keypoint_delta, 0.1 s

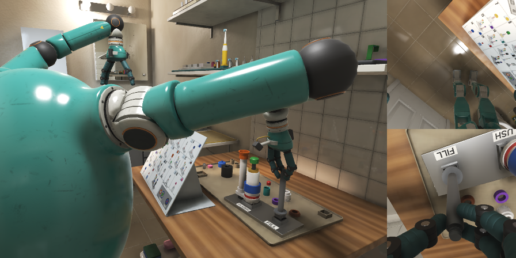R 281 286 705, 24 97 7, -30 1 95, 8, tips 0 -12 145, 12 13 146, -12 12 146. L -326 21 1073, 0 100 0, 93 0 -37, 126, tips 0 75 145, 12 -74 147, -12 -74 147. Base. Camera 463, 0 21 98, 100 -1 0

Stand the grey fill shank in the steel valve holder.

R500501500498500507502500493t500510495i500491496m500492497 B500500500
